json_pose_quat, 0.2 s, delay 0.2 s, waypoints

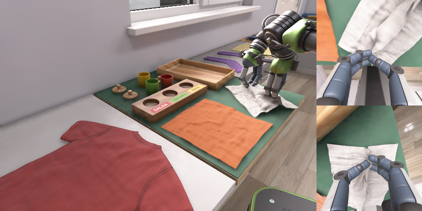R 367 -207 807, -2 -2 -100, -63 -77 2, 0, tips 0 -7 142, 12 7 144, -12 7 144. L 274 -64 842, 0 1 -100, -37 -93 -1, 0, tips 0 5 142, 12 -3 144, -12 -4 144. Base. Camera 322 671 1173, 42 -76 -50, -88 -47 -3
{"right": {"position": [0.367, -0.207, 0.807], "rotation": [0.011, 0.942, -0.335, -0.004], "gripper": 0.000, "thumb": [0.000, -0.007, 0.142], "index": [0.012, 0.007, 0.144], "middle": [-0.012, 0.007, 0.144]}, "left": {"position": [0.274, -0.064, 0.842], "rotation": [0.005, -0.983, 0.186, -0.001], "gripper": 0.000, "thumb": [0.000, 0.005, 0.142], "index": [0.012, -0.003, 0.144], "middle": [-0.012, -0.004, 0.144]}, "base": [0.000, 0.000, 0.000]}

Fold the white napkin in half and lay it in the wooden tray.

{"right": {"position": [0.365, -0.209, 0.807], "rotation": [0.018, 0.942, -0.336, -0.006], "thumb": [0.000, -0.009, 0.144], "index": [0.012, 0.008, 0.145], "middle": [-0.012, 0.007, 0.145]}, "left": {"thumb": [0.000, -0.019, 0.126], "index": [0.012, 0.016, 0.132], "middle": [-0.012, 0.017, 0.132]}, "base": [0.001, 0.000, 0.001]}
